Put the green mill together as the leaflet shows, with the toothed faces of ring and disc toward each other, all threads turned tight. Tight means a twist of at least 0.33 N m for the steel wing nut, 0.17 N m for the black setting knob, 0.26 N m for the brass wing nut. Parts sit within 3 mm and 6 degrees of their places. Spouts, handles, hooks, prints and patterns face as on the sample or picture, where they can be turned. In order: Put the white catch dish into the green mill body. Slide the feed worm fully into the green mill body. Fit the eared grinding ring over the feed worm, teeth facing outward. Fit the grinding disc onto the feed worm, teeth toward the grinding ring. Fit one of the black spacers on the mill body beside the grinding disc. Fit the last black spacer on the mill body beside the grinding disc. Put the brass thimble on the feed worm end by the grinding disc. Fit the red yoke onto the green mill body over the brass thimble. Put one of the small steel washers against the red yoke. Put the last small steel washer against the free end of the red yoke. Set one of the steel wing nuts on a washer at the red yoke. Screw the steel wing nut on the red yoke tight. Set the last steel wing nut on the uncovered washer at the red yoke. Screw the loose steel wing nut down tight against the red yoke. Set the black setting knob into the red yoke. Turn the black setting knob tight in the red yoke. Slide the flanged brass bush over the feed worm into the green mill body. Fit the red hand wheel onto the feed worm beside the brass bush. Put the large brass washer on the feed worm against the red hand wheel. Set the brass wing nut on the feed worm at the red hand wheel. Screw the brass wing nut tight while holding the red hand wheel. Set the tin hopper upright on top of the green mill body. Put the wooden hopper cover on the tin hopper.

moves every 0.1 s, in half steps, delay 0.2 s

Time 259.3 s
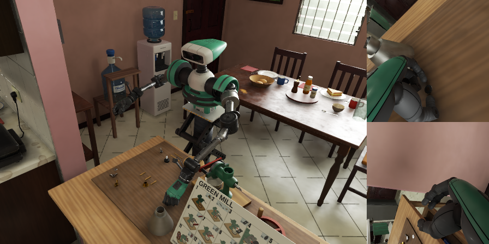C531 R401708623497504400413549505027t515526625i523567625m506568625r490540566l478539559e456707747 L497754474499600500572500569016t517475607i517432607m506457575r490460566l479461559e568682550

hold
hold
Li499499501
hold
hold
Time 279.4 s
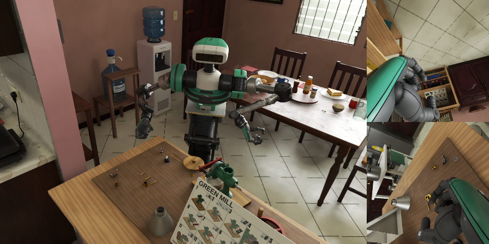C531 R465708550559504419429549450016t517525606i517569607m506544574r490540566l478539559e433707685 L633710566596500472504401515018t517476607i517430608m506456574r491460566l479461560e656656607

B497501539
B498501528
B499500515
hold
hold
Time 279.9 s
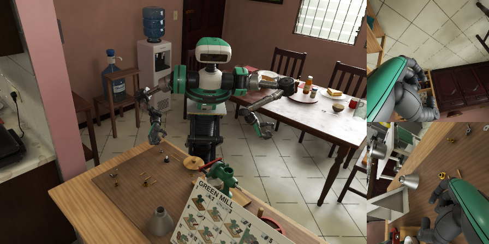C531 R479708543567504426434549443016t517525606i517569607m506544574r490540566l478539559e434707671 L645710577598500482503401515018t517476607i517430608m506456574r491460566l479461560e665656622

hold
hold
hold
hold
hold
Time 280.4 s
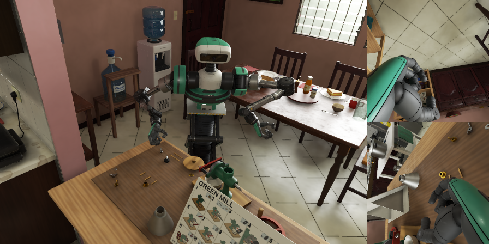C531 R479708543567504426434549443016t517525606i517569607m506544574r490540566l478539559e433707671 L644710577598500482503401515018t517476607i517430608m506456574r491460566l479461560e665656622

hold
hold
hold
hold
hold
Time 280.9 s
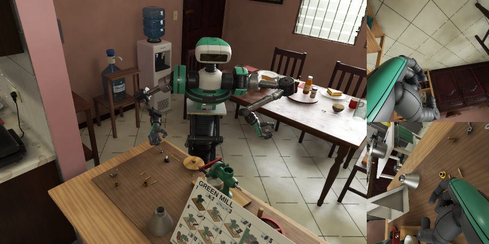C531 R479708543567504426434549443016t517525606i517569607m506544574r490540566l478539559e433707671 L644710577598500482503401515018t517476607i517430608m506456574r491460566l479461560e665656622

hold
hold
hold
hold
hold
